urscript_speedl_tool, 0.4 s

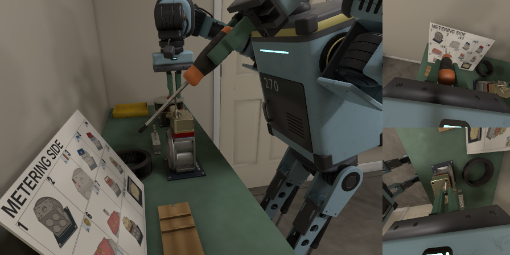R -53 156 716, 1 100 8, -98 3 -21, 10. L 34 23 386, -72 68 -15, -21 0 98, 29. Base. Camera 1276, -1 35 94, 100 3 0

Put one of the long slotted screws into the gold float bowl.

speedl(in_tool([0.002, 0.002, 0.025, 0.00, -0.02, 0.00]), a=5) # right
rq_move(255) # right
speedl(in_tool([0.000, 0.000, 0.000, 0.00, 0.00, 0.00]), a=5) # left
rq_move(229) # left
set_base([0.000, 0.000, 0.000])
